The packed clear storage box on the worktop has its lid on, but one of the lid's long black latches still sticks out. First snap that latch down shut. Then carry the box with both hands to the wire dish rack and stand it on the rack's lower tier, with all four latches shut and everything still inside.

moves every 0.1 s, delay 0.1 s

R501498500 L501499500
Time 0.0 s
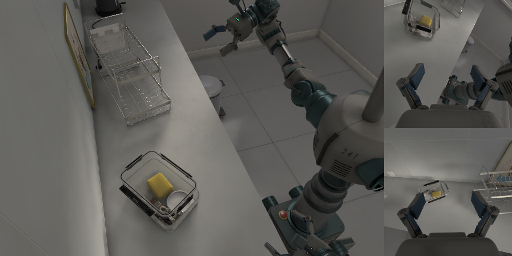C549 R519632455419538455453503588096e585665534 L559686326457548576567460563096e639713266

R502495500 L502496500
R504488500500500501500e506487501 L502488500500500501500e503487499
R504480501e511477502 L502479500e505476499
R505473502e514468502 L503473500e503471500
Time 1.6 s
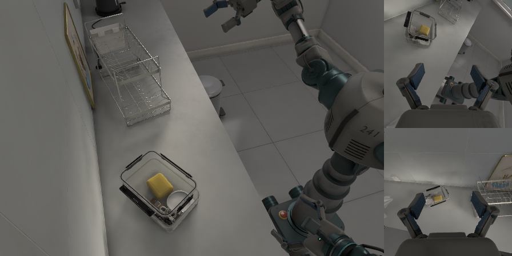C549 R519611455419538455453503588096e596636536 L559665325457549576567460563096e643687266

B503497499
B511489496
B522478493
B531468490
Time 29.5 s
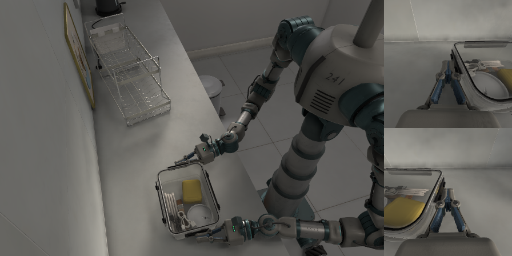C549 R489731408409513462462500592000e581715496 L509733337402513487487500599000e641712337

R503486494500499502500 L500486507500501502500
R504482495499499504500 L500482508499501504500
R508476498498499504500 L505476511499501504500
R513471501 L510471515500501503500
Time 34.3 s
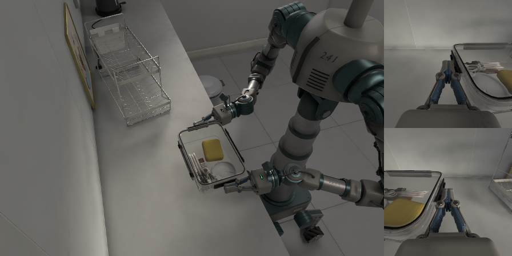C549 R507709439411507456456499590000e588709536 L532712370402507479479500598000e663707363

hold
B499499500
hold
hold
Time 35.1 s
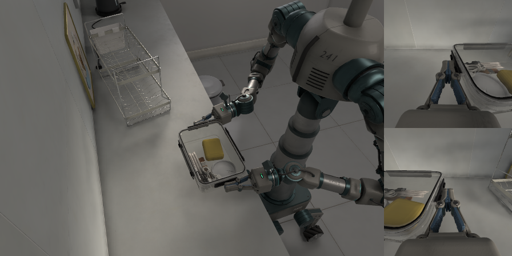C549 R507709440411507456455499589000e587709538 L533712371402507479479500598000e663707364

B498495501
B498494502
B498494502
B497493502
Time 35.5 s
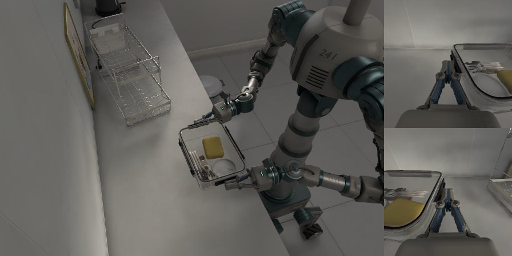C549 R507709442411507455455499589000e587709540 L533712373403507479479500598000e663707367

B496493502
B496492503
B496492503
B496491502
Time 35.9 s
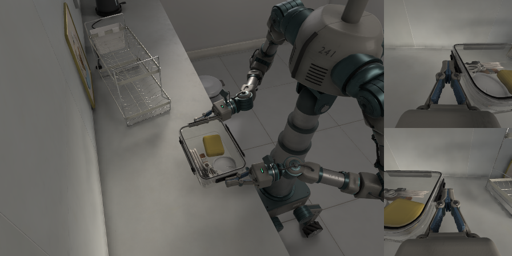C549 R508709445411507455454499589000e587709543 L534712376403507478478500598000e664707371

B496490502
B496490503
B496490503
B496490503
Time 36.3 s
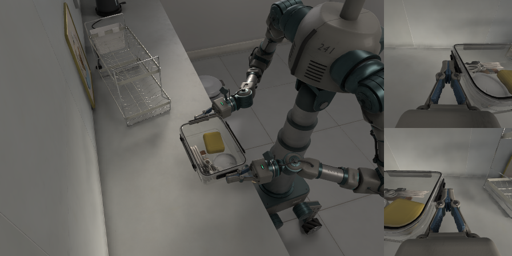C549 R508709448412507454454499589000e586709547 L535712380403507477477500597000e665707375

B496490503
B496491503
B496491503
B496491503
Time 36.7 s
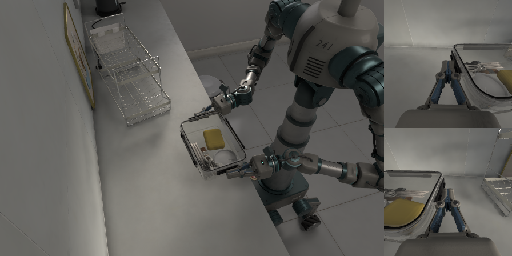C549 R508709452412507453453499588000e586709552 L536712384403507476476500597000e666707381

B496491503
B496491502
B496491502
B497492502
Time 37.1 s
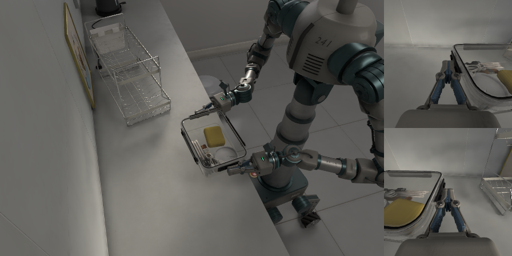C549 R508709455412507452452499588000e585709556 L536712387403507476475500597000e667707385

B497493502
B497493502
B497494502
B498495502
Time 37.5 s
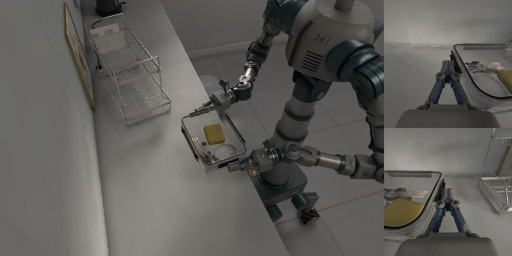C549 R508709458413507452452499588000e585709559 L537712391403507475475500597000e667707389

B498496501
B498496501
hold
B500498501
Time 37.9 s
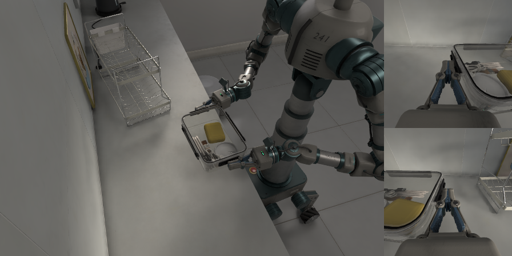C549 R508709460413507451451499587000e584709561 L537712393404507475474500597000e668707392

hold
hold
B499499500
hold
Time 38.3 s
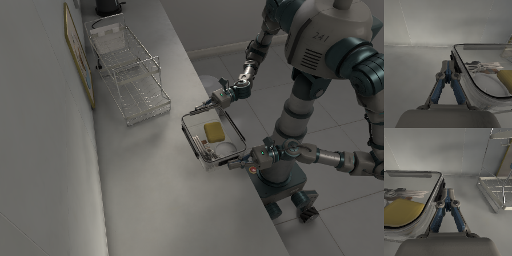C549 R508709460413507451451500587000e584709562 L537712393404507474474500597000e668707392

B499498501
B498496501
B498495501
B498495501
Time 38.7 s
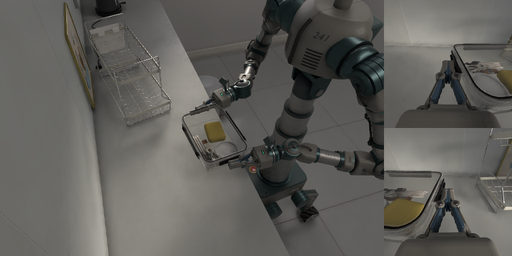C549 R509709461413507451451499587000e584709563 L538712394404507474474499597000e668707393

R504498497499498500500 B498494502
B497493502
R504497496 B497493502
R504497496 B496493502
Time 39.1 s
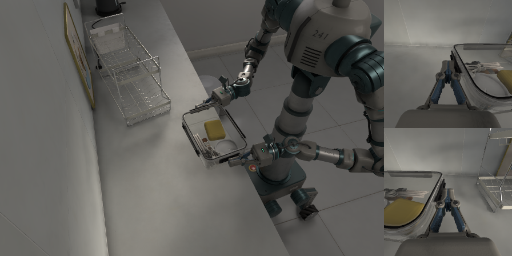C549 R509709463414507450450500586000e583709566 L538712396404507474474500596000e669707396

B496492503
B496491503
B496491503
B496491502
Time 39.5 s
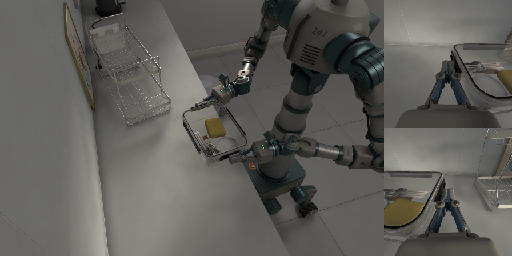C549 R509709466414507449449500586000e583709569 L539712399404507473473500596000e669707401

B496490502
B496490503
B496490503
B496490503
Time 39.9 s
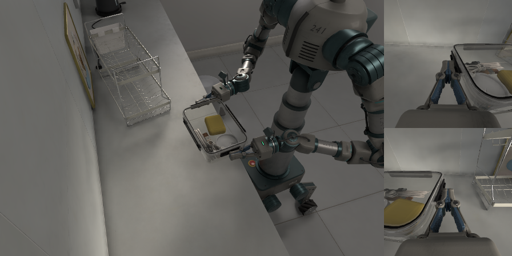C549 R509709470415507448448500586000e582709574 L539712403404507472472500596000e670707406

B496490503
B496491503
B496491503
B496491503
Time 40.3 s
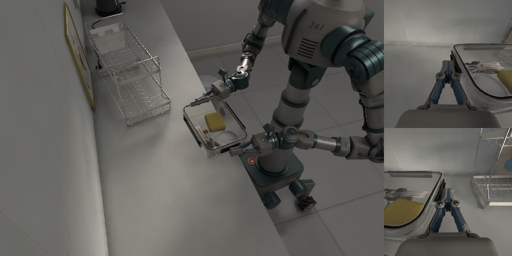C549 R509709474415507448448500585000e581709578 L540712407404507471471500596000e671707411

B496491502
B496492502
B497492502
B497493502
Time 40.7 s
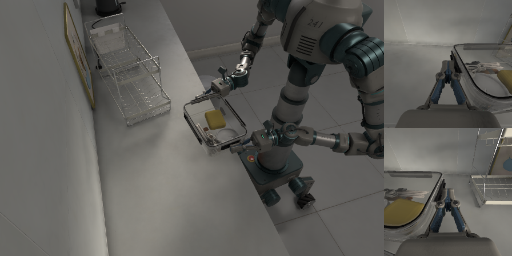C549 R509709477415507447447500585000e581709582 L541712411405507471471500596000e671707415

B497494502
B497495502
B498495502
B499496501
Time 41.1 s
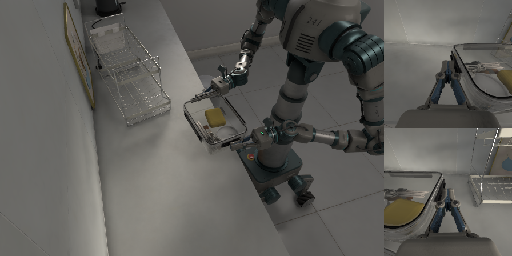C549 R509709480416507447446500584000e580709585 L541712414405507470470500595000e672707419

B499497501
B499498501
B499498500
hold
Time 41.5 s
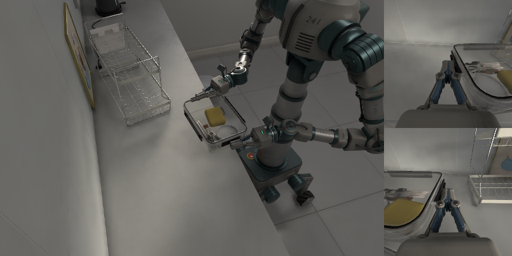C549 R509709481416507446446500584000e580709586 L541712415405507470470500595000e672707420

hold
B500499501
B499498501
B498497501
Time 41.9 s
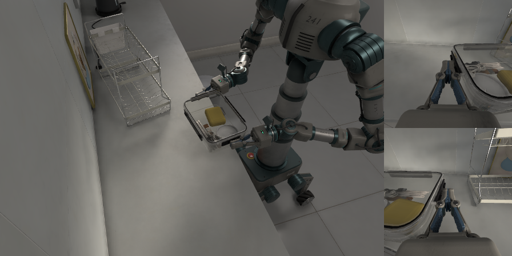C549 R509709481416507446446500584000e579709586 L541712415405507470470500595000e672707421

B498496501
B498495501
B498494502
B498494502
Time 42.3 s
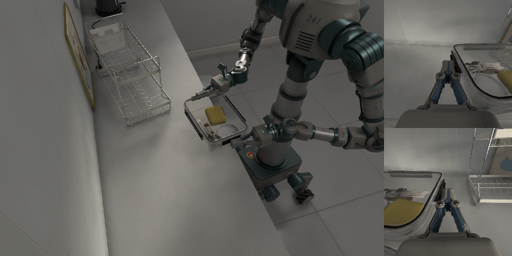C549 R509709482416507446446500584000e579709588 L542712417405507469469500595000e672707423

B497493502
B496493502
B496492502
B497492502
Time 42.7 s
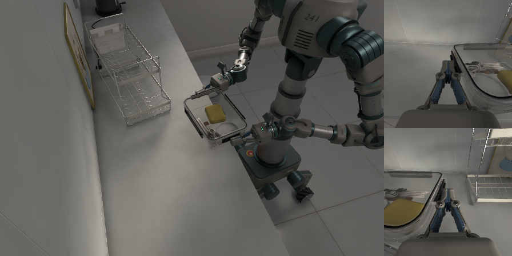C549 R509709485416507445445500584000e579709591 L542712419405507469469500595000e672707426

B496491503
B496491503
B496490503
B496490503
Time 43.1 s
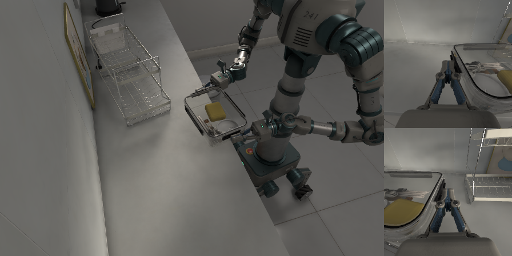C549 R509709488417507445445500583000e578709595 L542712423405507468468500595000e673707431

B496490503
B496490503
B496490503
B495490503
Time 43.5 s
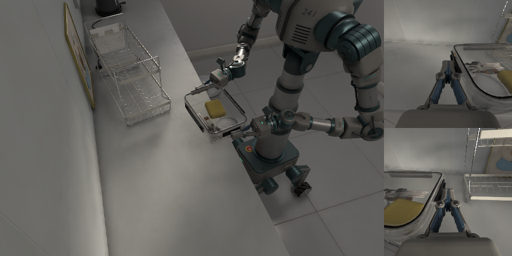C549 R509709492417507444444500583000e577709599 L543712427406507467467500594000e673707436

B495491502
B496491502
B497491503
B497492503
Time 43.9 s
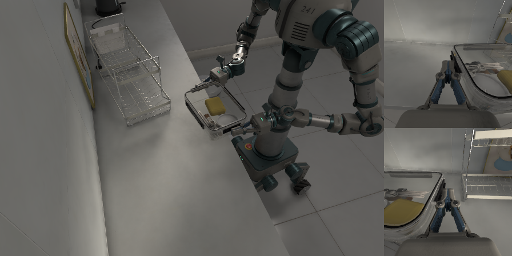C549 R509709496418507443443500582000e576709604 L544712431406507466466500594000e674707441

B497493502
B497493502
B497493502
B497494502
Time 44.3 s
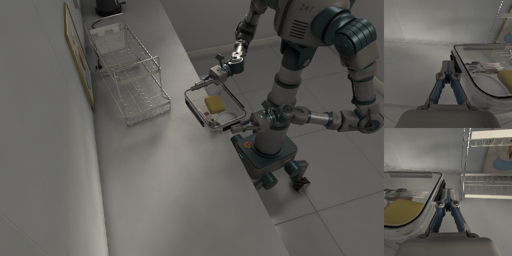C549 R509709499418507443443500582000e575709607 L544712434406507466466500594000e674707445

B498495501
B498496501
B498497501
B499498501
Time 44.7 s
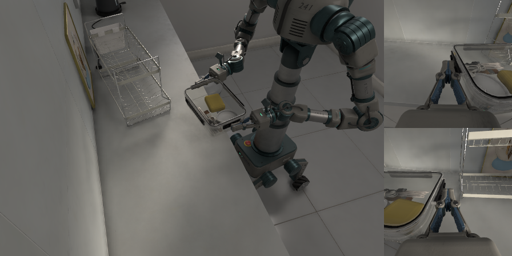C549 R509709501418507442442500582000e574709609 L544712437406507465465500594000e674707448

B500498501
hold
hold
B499499500
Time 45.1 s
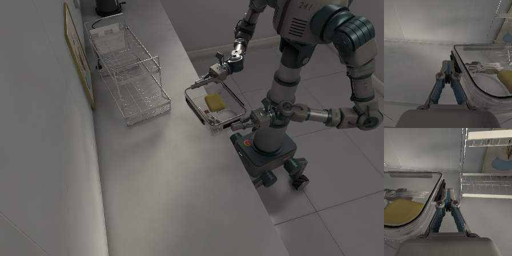C549 R509709501419507442442500582000e574709610 L544712437407507465465500594000e674707449

B498497500
B498496501
B498495502
B498494502
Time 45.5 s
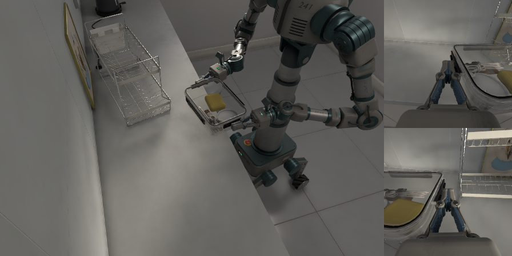C549 R509709502419507442442500581000e574709611 L544712438407507465465500594000e674707450

B497493502
B496492502
B496491502
B496491503
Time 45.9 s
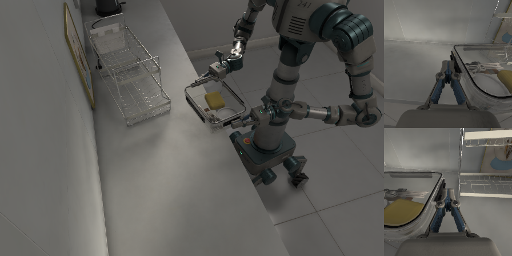C549 R509709505419507442442500581000e573709614 L544712441407507464464500593000e674707454

B496491503
B496491503
B496490503
B496490503
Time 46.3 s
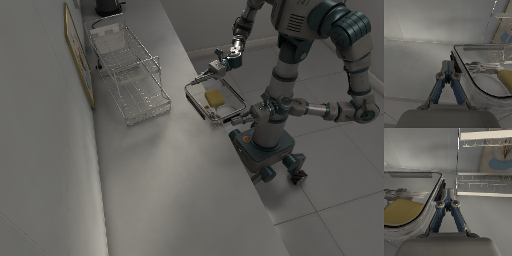C549 R509709508420507441441500581000e572709618 L545712445407507464464500593000e675707459

B496491502
B496491502
B497492503
B497493502
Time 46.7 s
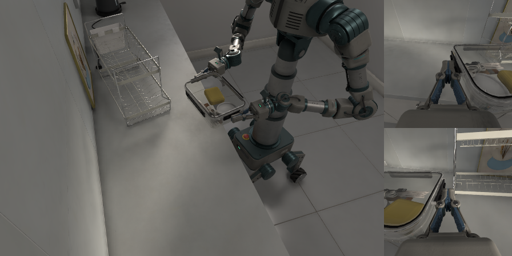C549 R508709512420507440440500580000e571709622 L545712449407507463463500593000e675707464

B497494502
B498494502
B498496501
B498497501
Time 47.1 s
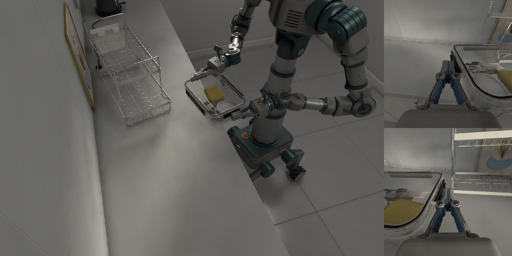C549 R508709514420507440440500580000e570709625 L545712451408507462462500593000e675707467

hold
hold
B500499500
B500498500
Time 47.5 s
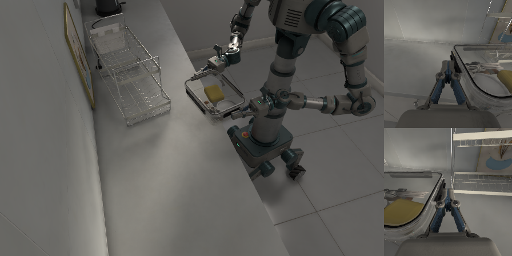C549 R508709515421507440440500580000e570709626 L545712452408507462462500592000e675707468

B500496500
B500495500
B500494500
B500493500
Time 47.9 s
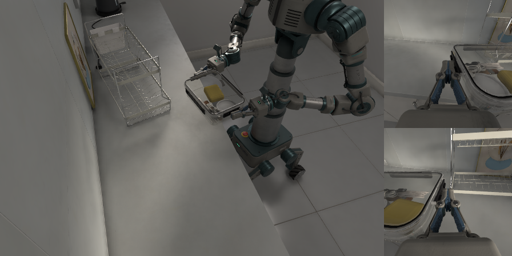C549 R508709516421507440440500580000e569709627 L545712453408507462462499593000e674707469

B500492500
B500492500
B500491500
B500490500
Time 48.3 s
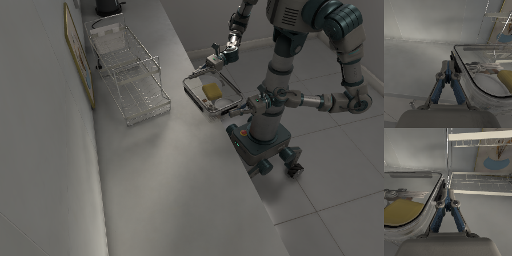C549 R506709519421507440440500580000e567709630 L543712456408507462462500593000e673707472

B500490500
B500490500
B500490500
B499489500
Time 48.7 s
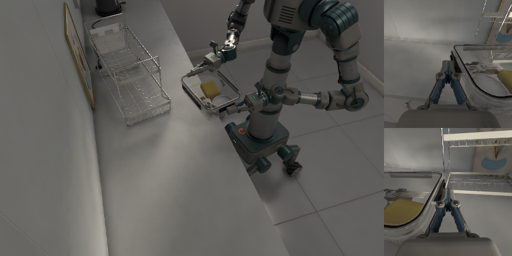C549 R504709523421507440440500580000e565709633 L541712460408507462462500593000e670707476

B499490500
B500490500
B500491500
B500492500
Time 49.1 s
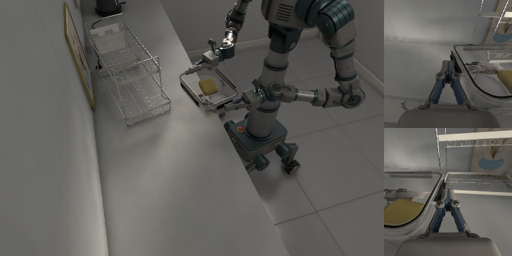C549 R502709527421507440440500580000e563709637 L539712464408507462462500593000e668707480

B500493500
B500493500
B500494500
B500495500
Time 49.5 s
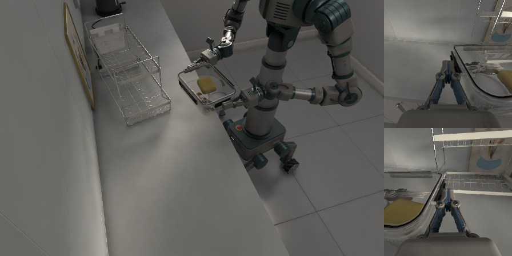C549 R500709530421507440440500580000e562709640 L537712467408507462462500592000e667707483

hold
B500498500
hold
B500499500
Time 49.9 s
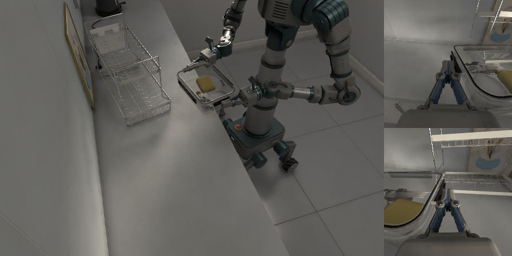C549 R499709531421507440440500580000e561709642 L536712468408507462462500592000e666707484

B500497500
B500495500
B500493500
B500492500
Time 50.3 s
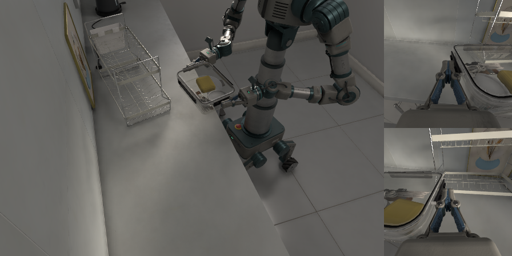C549 R499709532421507440440500580000e560709643 L536712469408507462462499592000e665707485

B500491500
B499490500
B499490500
B500490500
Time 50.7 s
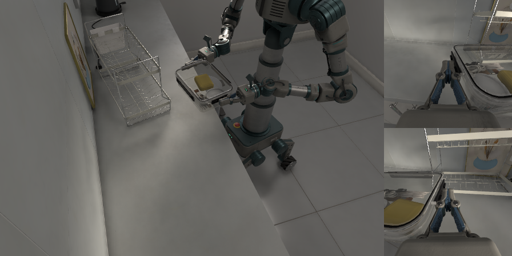C549 R497709535421507440440500580000e558709646 L534712472408507462462500593000e664707489

B500491500
B500493500
B500494500
B500495500
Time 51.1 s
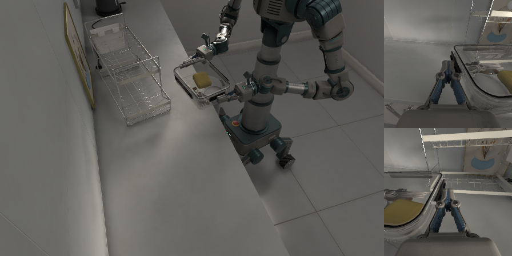C549 R495709539421507440440500580000e557709650 L532712476408507462462500592000e662707492

hold
hold
hold
R502497501501500501500 L496498511500502500500
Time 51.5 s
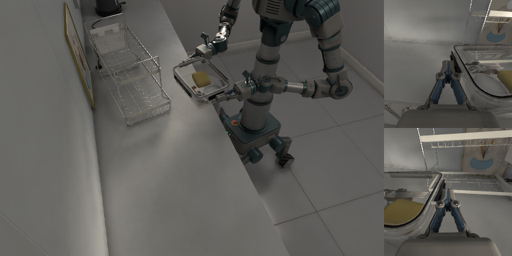C549 R494709540421507440440500580000e556709651 L531712477408507462462500592000e661707493

R497498510 L491498520
R490498522500500500500 L484497531
R485497531500500500500 L480496540
R483498536 L478497545500502500500
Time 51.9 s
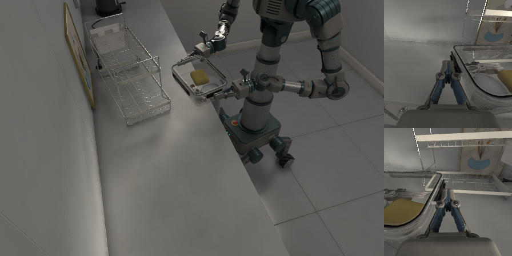C549 R491709546420507440440499580000e555706656 L528712483407507463463500593000e658709496

R483498536 L477497545
R483497535 L477497544
R483497535 L478497543
R483497534 L479497543
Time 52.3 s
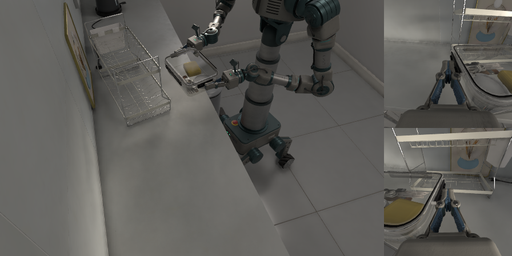C549 R482709563420507440440499580000e551695670 L519712499407508463463500593000e647714507

R483497534 L479497542
R484497534500501500500 L479497542
R485497532 L480497540
R489497524500500501500 L484497533
